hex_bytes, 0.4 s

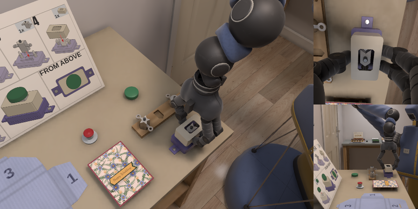R 129 603 362, 0 100 0, 67 0 -74, 43, tips 0 -33 176, 15 32 178, -15 32 178. Base. Camera 665, 5 81 59, 100 -6 0

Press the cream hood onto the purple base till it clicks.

8027FF8527EC7FA800CFE800800800800800800800800800800800800
